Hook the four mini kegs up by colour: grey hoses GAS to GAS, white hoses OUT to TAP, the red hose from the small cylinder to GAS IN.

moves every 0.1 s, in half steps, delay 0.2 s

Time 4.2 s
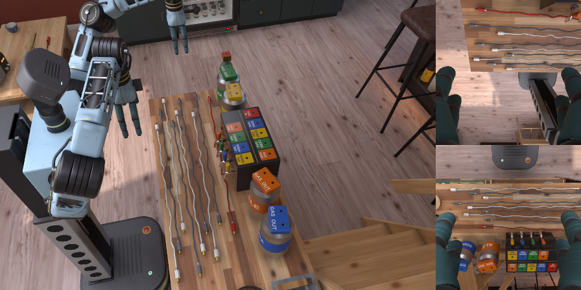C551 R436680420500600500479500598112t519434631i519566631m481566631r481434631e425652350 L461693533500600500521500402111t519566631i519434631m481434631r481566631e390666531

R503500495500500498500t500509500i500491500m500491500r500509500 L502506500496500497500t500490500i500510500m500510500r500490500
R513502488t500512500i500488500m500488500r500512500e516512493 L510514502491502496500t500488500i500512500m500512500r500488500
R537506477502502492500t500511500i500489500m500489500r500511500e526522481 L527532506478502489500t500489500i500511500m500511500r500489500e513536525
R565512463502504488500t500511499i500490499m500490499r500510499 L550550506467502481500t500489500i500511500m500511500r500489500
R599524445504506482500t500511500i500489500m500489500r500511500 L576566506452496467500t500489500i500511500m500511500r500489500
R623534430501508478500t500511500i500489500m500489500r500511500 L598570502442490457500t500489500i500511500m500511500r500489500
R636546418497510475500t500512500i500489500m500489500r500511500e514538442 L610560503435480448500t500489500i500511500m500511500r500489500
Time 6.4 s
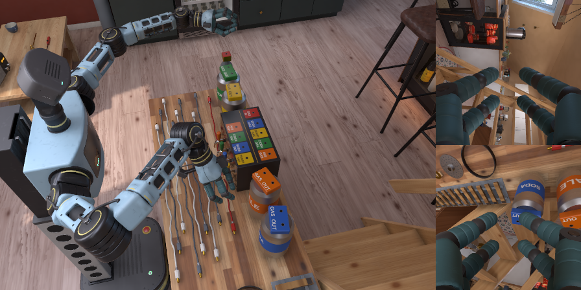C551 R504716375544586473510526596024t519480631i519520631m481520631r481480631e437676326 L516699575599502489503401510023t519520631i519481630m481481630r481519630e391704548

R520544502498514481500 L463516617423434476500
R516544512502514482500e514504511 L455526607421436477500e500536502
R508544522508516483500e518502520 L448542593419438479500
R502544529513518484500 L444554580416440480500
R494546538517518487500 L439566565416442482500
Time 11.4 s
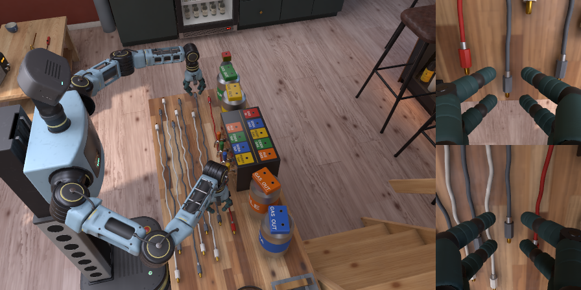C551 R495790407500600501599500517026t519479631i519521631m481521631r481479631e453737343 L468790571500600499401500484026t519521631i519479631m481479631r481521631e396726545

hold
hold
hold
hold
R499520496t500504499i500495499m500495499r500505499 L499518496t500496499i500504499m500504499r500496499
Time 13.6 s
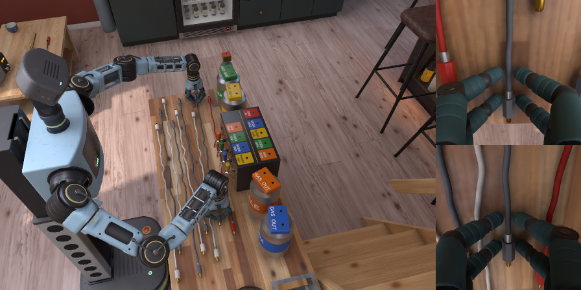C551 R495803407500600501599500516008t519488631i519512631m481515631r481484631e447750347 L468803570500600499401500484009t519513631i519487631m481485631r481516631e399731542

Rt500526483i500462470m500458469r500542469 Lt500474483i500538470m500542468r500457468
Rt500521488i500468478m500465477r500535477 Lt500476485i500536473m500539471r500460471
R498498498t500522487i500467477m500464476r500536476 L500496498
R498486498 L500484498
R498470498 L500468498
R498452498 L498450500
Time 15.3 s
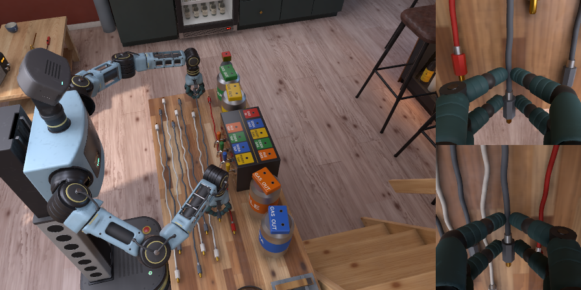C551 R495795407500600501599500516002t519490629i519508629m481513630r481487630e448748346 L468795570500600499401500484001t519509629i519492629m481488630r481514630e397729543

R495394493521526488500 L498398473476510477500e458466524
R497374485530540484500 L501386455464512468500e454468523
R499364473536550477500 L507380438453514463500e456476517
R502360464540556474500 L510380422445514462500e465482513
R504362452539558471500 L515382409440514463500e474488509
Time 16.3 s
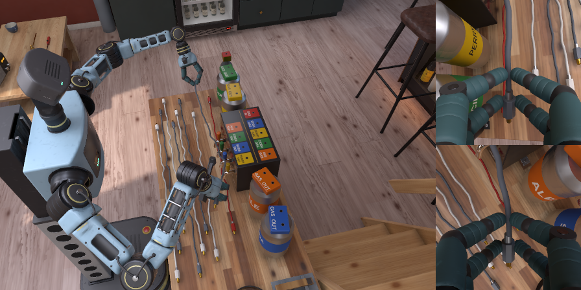C551 R497752398534590529590479461002t519490629i519508629m481513630r481487630e441741327 L472757548531581450405529488001t519509629i519492629m481488630r481514630e383720550

R544452448537546459500 L550456388435484486500e503526495
R559466463538542457500 L567468385437480487500
R571476484538540457500 L584476381441476490500
R576484500537536459500 L594484373443472490500
R574488516535532458500 L599486368447468491500
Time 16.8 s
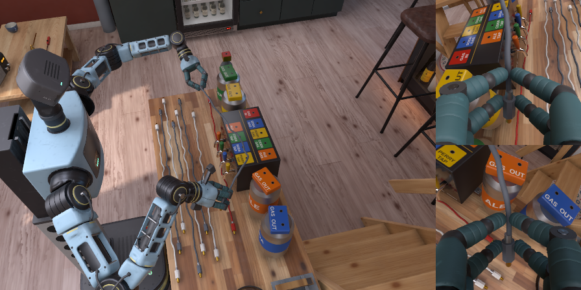C551 R504737386567567533562473427002t519490629i519508629m481513630r481487630e429740316 L480744525544549424410531468001t519509629i519492629m481488630r481514630e382724549

R571490529535530460500 L601490362449466491500
R564492538535526462500 L599492359455464492500e553556462
R556494546532522464500 L598494355458462493500e561554454
R544498554532518466500 L596498355462460494500e568548447
R532498562531514468500 L592500352466458495500
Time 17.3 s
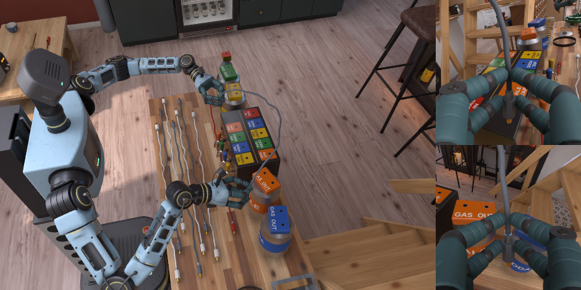C551 R520734389589537528537480409002t519490629i519508629m481513630r481487630e428752324 L501741498562517423421520441001t519509629i519492629m481488630r481514630e391735544

R518498571529508471500 L593500350472456498500
R506498579526502473500 L591498349478456499500
R498498587521496478500e494540576 L590498362485456501500e623440430
R498498587516492481500 L591502380493460503500
R508504577511490486500 L584508411499466506500
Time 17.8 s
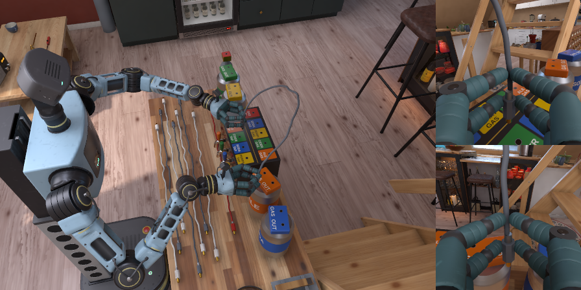C551 R527732401596512524525494403002t518490629i519508629m481513630r481487630e428764341 L522741470581501442442505419001t519509629i519492629m481488630r481514630e407740533

R522508560508492491500 L574514438501476506500
R536518542 L564520458501484504500
R545524530 L554524468
R539522520500498498500 L540524476i500534474
R530518512 L526518483
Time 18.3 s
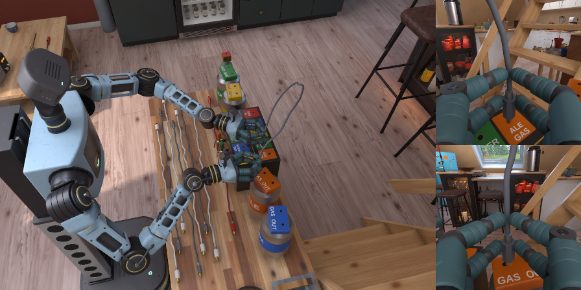C551 R531734416596501529529500404002t518490629i519508629m481513630r481487630e429768353 L539743452592501460460501408001t519509629i519492629m481488630r481514630e426731517

L513510488
hold
hold
hold
hold
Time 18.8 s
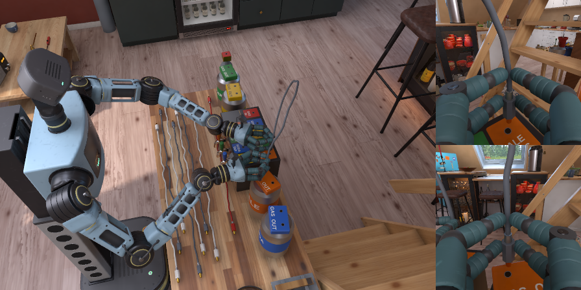C551 R537737418595501530530500405002t518490629i519508629m481513630r481487630e431768357 L545746448592502461461501408001t519509629i519492629m481488630r481514630e429734509

hold
hold
R498498502 L496498501
hold
hold
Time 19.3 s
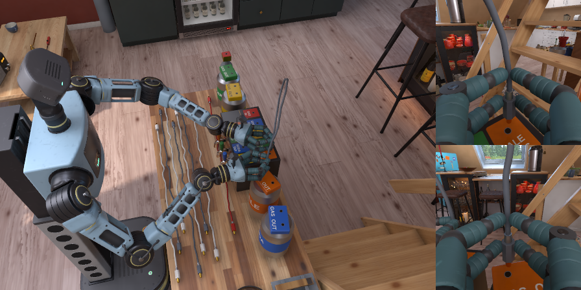C551 R537737418595501530530500405002t518490629i519508629m481513630r481487630e431768357 L545746448592502461461501408001t519509629i519492629m481488630r481514630e429734508

L496498501
hold
hold
hold
hold
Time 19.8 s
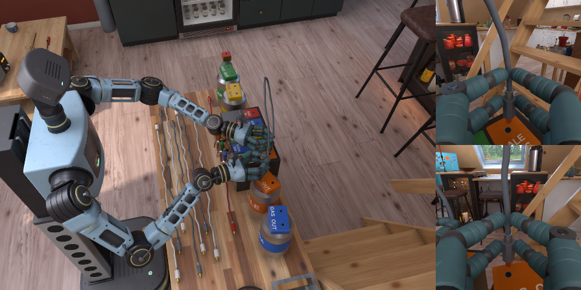C551 R537737419595501530530500405002t518490629i519508629m481513630r481487630e431768357 L545746449592502461461501408001t519509629i519492629m481488630r481514630e429735509

hold
Li500535474
hold
hold
hold
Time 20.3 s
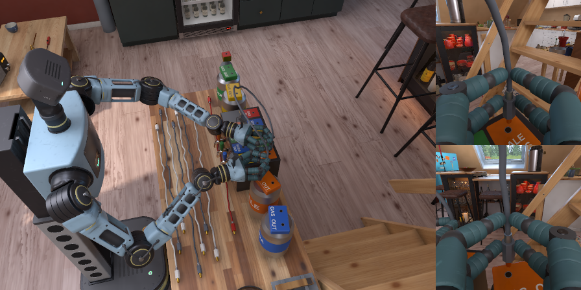C551 R537737419595501530530500405002t518490629i519508629m481513630r481487630e431768357 L545746449592502461461501408001t519510629i519492629m481488630r481514630e429735509

Ri500468477
hold
hold
hold
hold
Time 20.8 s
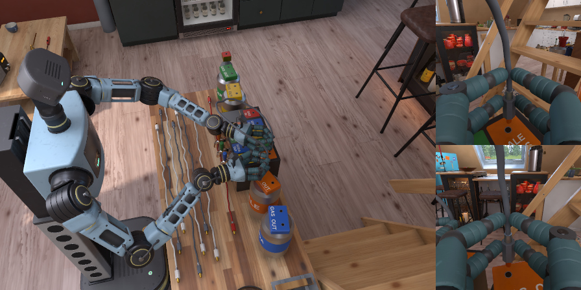C551 R537737419595501530530500405002t518490629i519508629m481513630r481487630e431768357 L545746449592502461461501408001t519510629i519492629m481488630r481514630e429735509

hold
hold
hold
hold
hold
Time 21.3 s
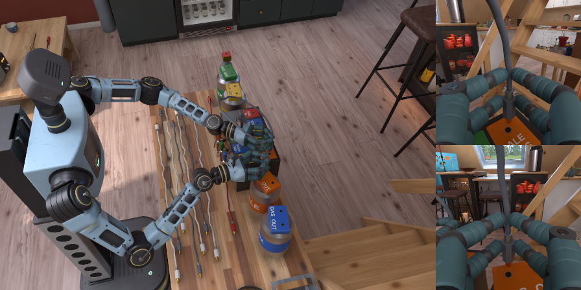C551 R537737419595501530530500405002t518490629i519508629m481513630r481487630e431768357 L545746449592502461461501408001t519510629i519492629m481488630r481514630e429735509

hold
Li500534474
hold
hold
R496504499 L496502501498500498500
R494510499500500498500e495504497 L496508501
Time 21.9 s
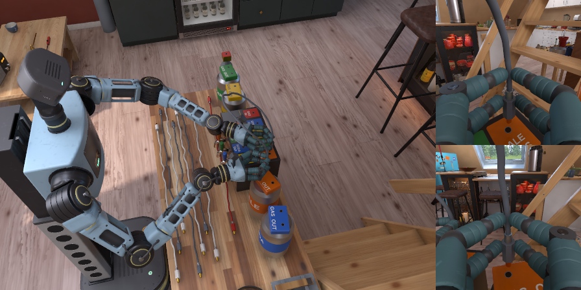C551 R537737419595501530530500405001t518490629i519508629m481513630r481487630e431768357 L545746449592502461461501408001t519510629i519492629m481488630r481514630e429735509

R494514499e492506498 L498514502498500498500
R496518499e492506500 L498520502
R498526500e491506504 L500524500
R502534500e491506506 L500532500
R506540501502500502500 L504538501500500502500
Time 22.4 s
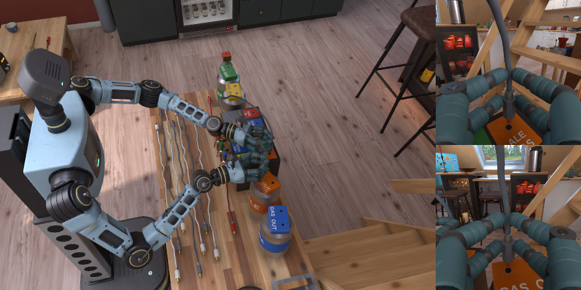C551 R537739418595500530530500405001t518490629i519508629m481513630r481487630e429769356 L545749449592500461461500408001t519510629i519492629m481488630r481514630e428738507

R508542500499500504500 L506542501
R513544499499500506500 L510540500499500504500
R515542499 L510540502
R516540499498502508500 L512542502501500506500
R515530499499502506500 L512530502
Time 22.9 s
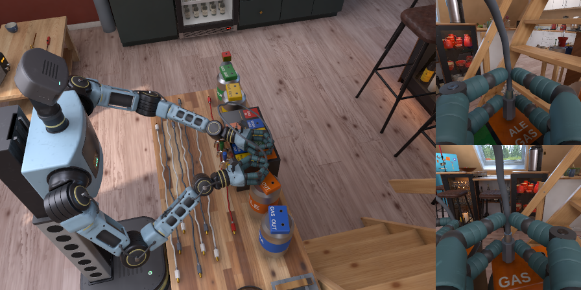C551 R537744418595499530530500405001t518490629i519508629m481513630r481487630e428769357 L545753449592500461461500408001t519510629i519492629m481488630r481514630e426746500

R508520500499500504500 L506516499502500502500e505484524
R502508500500500502500 L500504500502498500500e510466549
R498498500500500500500 L496494499502498498500e509460555
R494490499 L494488501e507466544
R492488498 L492486500e504478528
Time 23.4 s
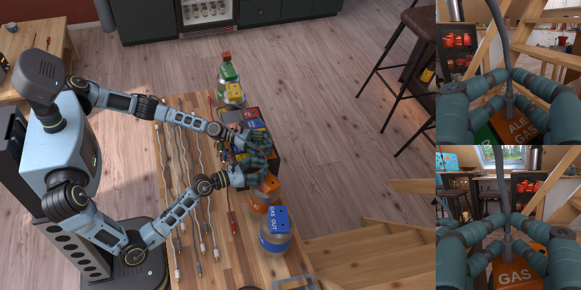C551 R537745418595500530530500405001t518490629i519508629m481513630r481487630e428770358 L545754449592500461461500408001t519510629i519492629m481488630r481514630e425747499

R492490498500500498500 Le503488513
R492490498
hold
hold
hold
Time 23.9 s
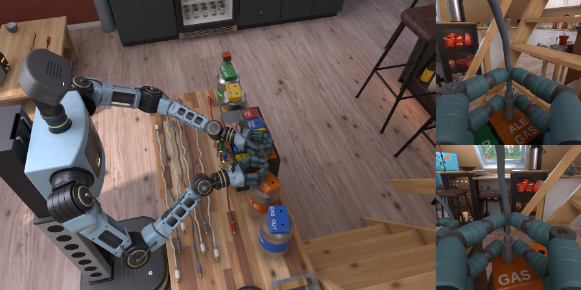C551 R537745419595500530530500405001t518490629i519508629m481512630r481486630e427771357 L545754449592501462462500408001t519510629i519492629m481488630r481514630e426743505

hold
Rt500518490i500473482m500469481r500531481 Lt500480488i500529480m500533478r500465478
Rt500505497i500490494m500486493r500515493 Lt500494496i500511494m500515492r500483492
Rt500492501i500509501m500504500r500497500 Lt500508501i500492501m500496500r500502500
Rt500488502i500514502m500509501r500493501 Lt500511502i500486503m500490501r500507501
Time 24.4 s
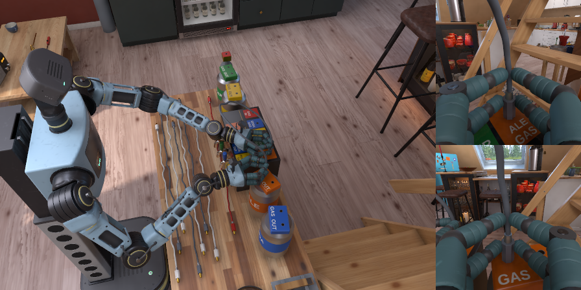C551 R536744419595500530530500405001t518490629i519508629m481513630r481486630e426771357 L545754449592501462462500408002t519510629i519492629m481488630r481514630e426743506

Rt500487502i500516502m500511501r500493500 Lt500512502i500484503m500489501r500508500
Rt500494501i500509502m500507501r500496500 Lt500506501i500489502m500492501r500506500
Rr500498500 Li500496500m500497500r500502500
Rt500501500r500501500
R490496498i500499500r500501500 L491498502i500501500m500501500
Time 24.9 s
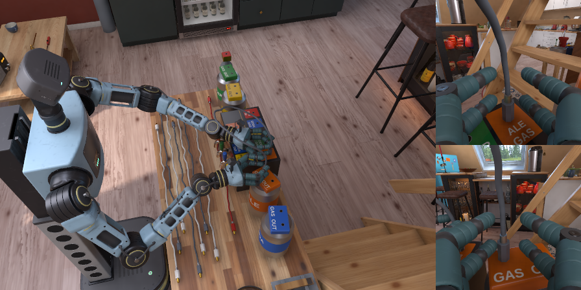C551 R535743418595499530530500405028t518478631i519522631m481521631r481478631e426770357 L544752449592500462462501408027t518522631i519478631m481478631r481522631e426742506

R478490495 L480492506
R458486487496500501500r500501500 L460486514500504500500
R437480481491498502500e482498449 L437480526500510502500
R421482477480492506500 L410478540500524508500
R415486478467488511500 L385478551499538512500
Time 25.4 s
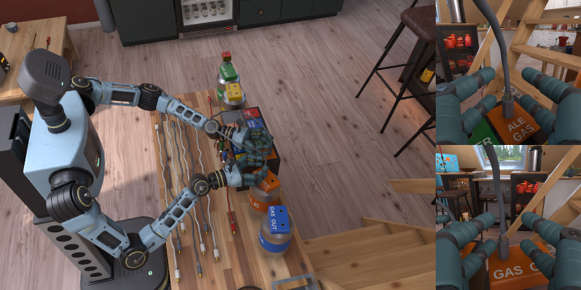C551 R533743417595499530530500405027t518478631i519522631m481522631r481478631e425771356 L543752450592500461461500408028t518522631i519478631m481478631r481522631e425741509

R418492481457484518500 L366480562501550515500
R426496484451482520500 L355482566505556515500
R433498486450482524500 L352484571509556514500
R437498487450480526500 L353486575512556513500
R439498487449480528500 L356488580516554510500
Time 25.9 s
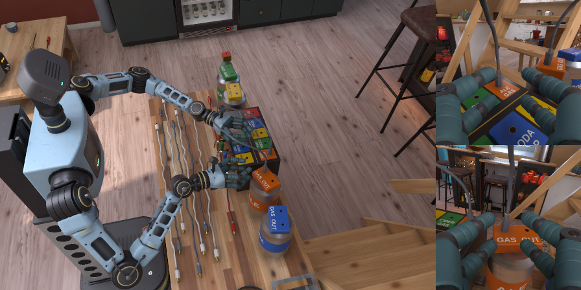C551 R518741413592514536538483409027t518478631i519522631m481522631r481478631e424765339 L520749460580507441441497420027t518522631i519478631m481478631r481522631e411737531

R439500487451478529500 L361488585521552508500
R444502486451478531500 L372490592527548508500
R448502487452476533500e546444485 L387494599531544507500
R452510486454476533500 L400504608538538506500
R456522485456474534500 L410516616540534506500
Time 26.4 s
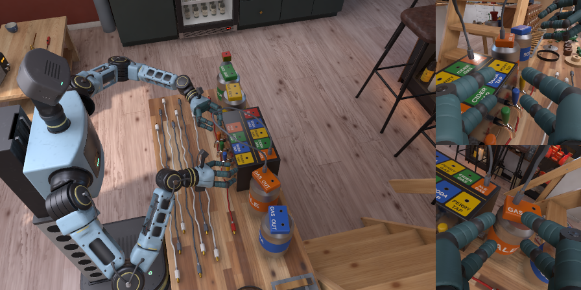C551 R506741411582543538555462425027t518478631i519522631m481522631r481478631e431754329 L492747475554521419417500445027t518522631i519478631m481478631r481522631e389732545

R461538482460474535500 L417530624543528507500e453450519
R463548480462474535500 L420542628545524509500
R466558478464474533500 L425550633549518510500
R468566479467472532500 L427556634551514511500
R470572477469472530500 L431562633553512511500
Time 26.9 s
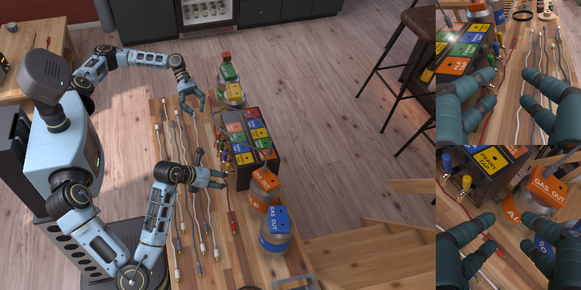C551 R497747408562571534575458449027t518478631i519522631m481522631r481478631e437746328 L473751499535546418407508465027t518522631i519478631m481478631r481522631e378722550

R470578477469472530500 L434566631554508513500
R472580478469470532500 L436570628558506516500
R474582480469468532500 L439572626561504519500
R475582481468464534500 L442574623565502522500
R477582481468462534500 L447576618568500525500
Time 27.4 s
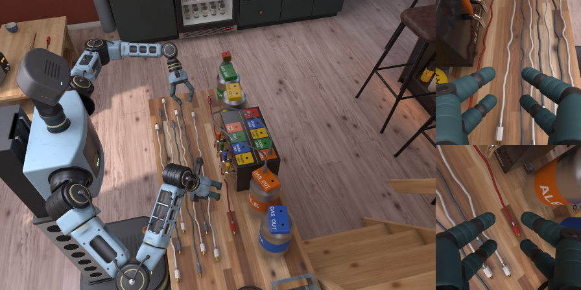C551 R490763404539589525591467474027t518478631i519522631m481522631r481478631e438745327 L460764526525574437404511476027t518522631i519478631m481478631r481522631e370717551

R477582483468460534500 L455574609570498527500
R479578485468458534500 L464572595570498527500
R480572488473462529500 L477566579560498525500
R482564490479470522500 L486562565549498520500
R483552492487480514500 L494550548532498515500
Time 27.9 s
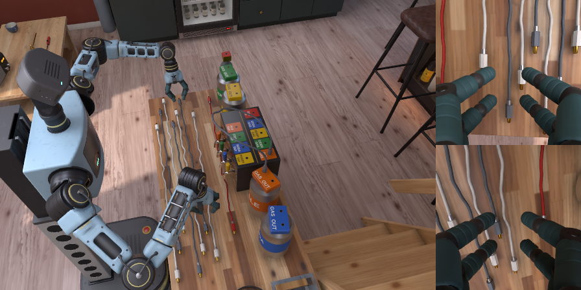C551 R485780400512599511599488505027t518478631i519522631m481522631r481478631e440746331 L449780549510597476402505480027t518522631i519478631m481478631r481522631e369716551

R487536493492490507500 L497536532519498508500
R491522496 L498522518
hold
hold
R498500498500500500500
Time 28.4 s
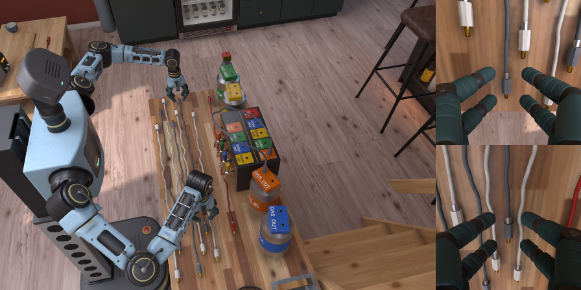C551 R482790399500600501598500520027t518478631i519522631m481522631r481478631e441748334 L448790560500600498402500480027t518522631i519478631m481478631r481522631e373720551

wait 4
L500498498
R501500496
hold
hold
L498498498
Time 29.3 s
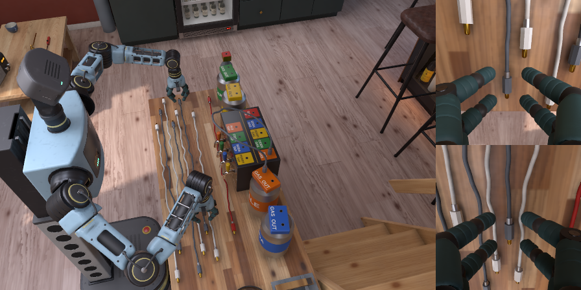C551 R482791398500600501598500520027t518478631i519522631m481522631r481478631e441748334 L448791560500600498402500480027t518522631i519478631m481478631r481522631e373720551

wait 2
R491512496506500473500i500498500m500499500r500501500 L499504496i500501500
R487526495511500449500t500509497i500485495m500485495r500515495 L499512496t500490497i500516495m500515495r500485495
R489538496510500451500t500504500i500496500m500496500r500504500 L499516496t500496500i500504500m500504500r500496500
R494542499t500511497i500483494m500483494r500517494 L499516496t500488496i500519493m500519493r500482493
R502538500t500498501i500502501m500502501r500498501 L500518498t500502501i500498501m500497501r500503501
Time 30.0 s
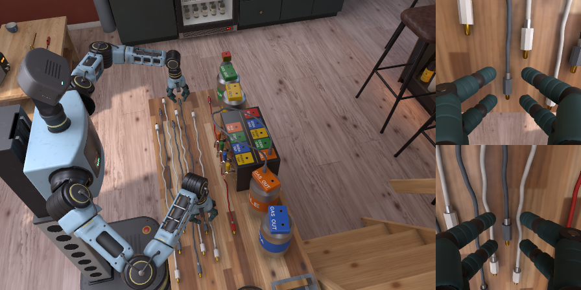C551 R482793398511599503597488520021t518481630i519518631m481519631r481482630e438749330 L448791560500600498402500480022t518520630i519482630m481481630r481519630e373721551

R506528501t500497501i500505502m500505502r500495502 L500520498i500494502m500495502r500505502
R505518495i500509503 L500522498
R502510488 L498522498t500502501
R499508485 L496522497i500498501r500502501
R498508489 L496522497
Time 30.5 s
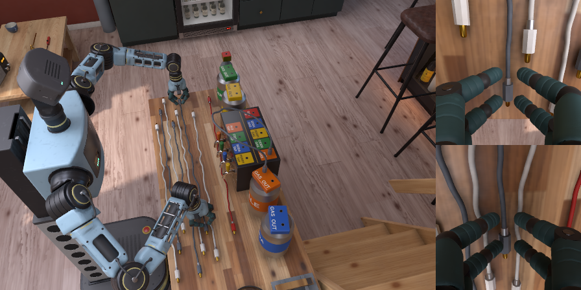C551 R483799398524597506595476520016t518483631i519515631m481516631r481485630e433750327 L448796560500600498402500480016t518517630i519485630m481485630r481516630e374722551

R499510494 L498520500
R499512496 L498520500
R496510499498500512500 L498516500
R489508502495500525500 L498514498
R487508505492500537500 L498512498
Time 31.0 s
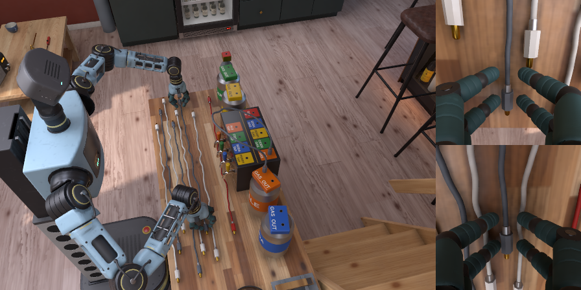C551 R483801396524597506595476520019t518482631i519517631m481517631r481483631e432750326 L448800560500600498402500480019t518518631i519482631m481483631r481518631e375723550

R486508507492500539500 L500512498
R489506506496500530500 L498510500
Rr500498501 L498504500
Rr500497501
R496502499500500502500r500497501
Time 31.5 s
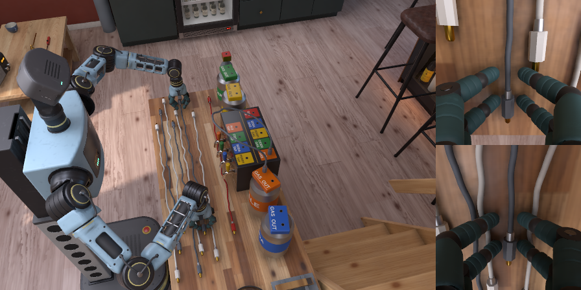C551 R480803397503600501598497520018t518483631i519517631m481518631r481485630e437751332 L448803560500600498402500480019t518518631i519483631m481483631r481518631e376725550

Rm500499500r500497501 Lm500499501
Rm500498500r500497501
Rt500501501i500498500m500497500r500500501 Lt500498501i500503500m500501501r500498501
Rt500504500i500495500m500494500r500504500 Lt500496500i500505500m500504500r500496500
Rt500505500r500505500 Lt500495500i500505500m500505500r500495500
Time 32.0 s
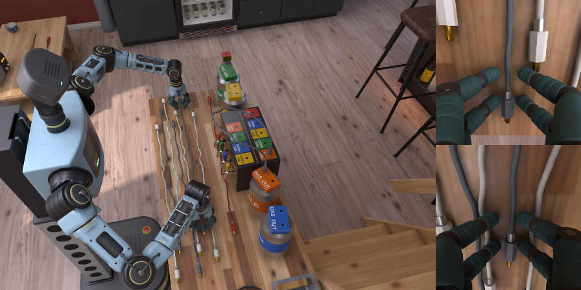C551 R480803397500600501598499520019t518482631i519517631m481519631r481483631e437752333 L448803560500600499402500480019t518518631i519482631m481483631r481517631e376725550

Rt500505500i500495500m500494500r500505500 Lt500495500i500504500m500506500r500495500
Rt500506498i500491497m500490497r500510497 Lt500495498i500508497m500509497r500491497
Rt500515493i500477488m500474487r500525487 Lt500487493i500521488m500523488r500477488
Rt500521488i500468479m500465478r500536478 Lt500480489i500531481m500534480r500466480
R500496500t500516492i500475486m500471484r500530484 L498494498t500484492i500525486m500529484r500471484
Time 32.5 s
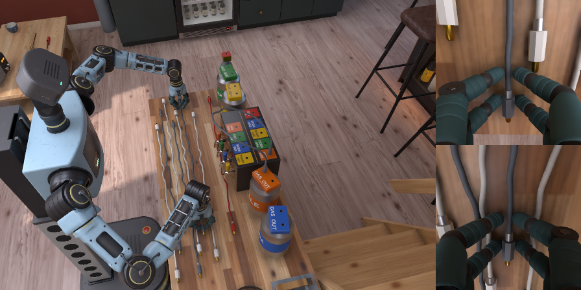C551 R480803397500600501598500520006t518489631i519511631m481515632r481485632e437752333 L448803560500600499402500480006t518511631i519489631m481485632r481515632e376725550

R500482500t500514493i500478488m500474486r500527486 L498480498t500481490i500529482m500533480r500466480
R500466500e509486496 L500464498t500480489i500529481m500534479r500466479
R498450498 L498450498
R496456497m500473486r500528486 L498454498t500480490m500533480r500466480
R496472497 Lt500481490
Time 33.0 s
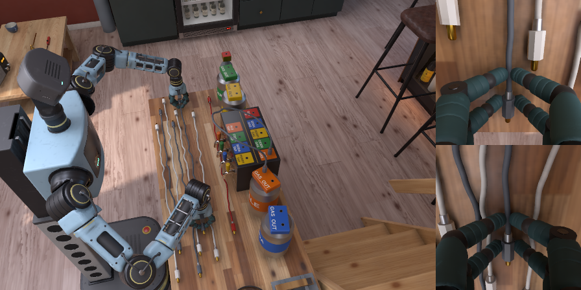C551 R480801398500600501598500520002t518491630i519509630m481513631r481486631e438751333 L448801560500600499402500480001t519509629i519492629m481487631r481513631e375724550

Li500528482r500467480
Li500528483m500532481r500468481
Rm500474486r500527486 Lt500482491i500527484m500531482
Lr500469482
Rt500513494m500474487 Lt500483491i500526484m500530483
